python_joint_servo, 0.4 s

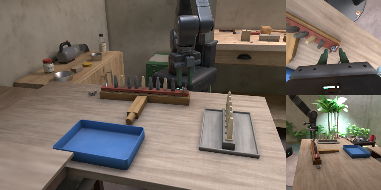R joints -45 23 111 0 46 -14, 351 200 97, 0 0 -100, -86 51 0, 36. Torso joints 462. Base. Camera 1161 692 469, -68 -61 -41, -65 76 -4
arm.servo_j([-0.787, 0.405, 1.938, -0.003, 0.797, -0.247])
arm.gripper.move(0.036)
torso.move(0.462)
base.move(0.000, 0.000, 0.000)

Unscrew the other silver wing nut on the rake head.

arm.servo_j([-0.787, 0.414, 1.940, -0.002, 0.791, 0.628])
